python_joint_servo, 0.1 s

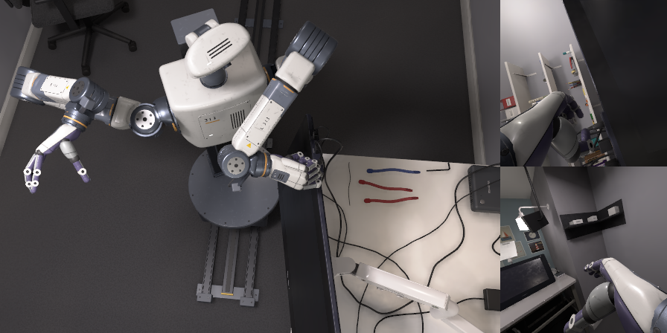R joints 67 125 1 139 79 -92 119, 285 -437 1352, 87 -15 -46, 3 -94 35, 96, tips 15 -12 123, 21 106 124, 4 106 125, -13 107 122, -28 104 102. L joints 158 2 -127 103 107 -115 56, 407 162 1251, -32 85 -42, -93 -36 -3, 11, tips 17 -28 107, 17 -66 108, 6 -43 74, -10 -40 65, -22 -40 59. Torso joints 642. Base. Camera 808 -92 2354, -38 8 -92, 32 95 -5
right.servo_j([1.171, 2.178, 0.012, 2.426, 1.383, -1.606, 2.084])
right.gripper.move(0.096)
right.move_thumb(0.015, -0.012, 0.123)
right.move_index(0.021, 0.106, 0.124)
right.move_middle(0.004, 0.106, 0.125)
right.move_ring(-0.013, 0.107, 0.122)
right.move_little(-0.028, 0.104, 0.102)
left.servo_j([2.765, 0.028, -2.220, 1.789, 1.859, -2.014, 0.976])
left.gripper.move(0.011)
left.move_thumb(0.017, -0.028, 0.107)
left.move_index(0.017, -0.066, 0.108)
left.move_middle(0.006, -0.043, 0.074)
left.move_ring(-0.010, -0.040, 0.065)
left.move_little(-0.022, -0.040, 0.059)
torso.move(0.642)
base.move(0.000, 0.000, 0.000)

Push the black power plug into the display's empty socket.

right.servo_j([1.172, 2.178, 0.012, 2.425, 1.383, -1.605, 2.083])
left.servo_j([2.786, -0.063, -2.235, 1.631, 1.878, -2.019, 0.862])
left.gripper.move(0.017)
left.move_thumb(0.017, -0.023, 0.107)
left.move_index(0.017, -0.070, 0.108)
left.move_ring(-0.010, -0.040, 0.066)
left.move_little(-0.021, -0.039, 0.060)
